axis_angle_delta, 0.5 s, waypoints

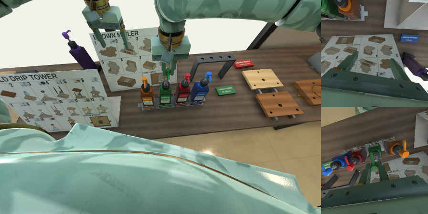R 420 53 255, 0 0 -100, -30 95 0, 21. L 500 298 273, 0 0 -100, -12 99 0, 90. Base. Camera 121 14 566, 42 10 -90, 22 -97 0

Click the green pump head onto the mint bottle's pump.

right position: -0.1 0.4 -1.2; rotation: 0.55 0.24 0.80 0.1; gripper: 1.1
left position: 0.0 0.0 0.0
base: 0.0 0.0 -0.1
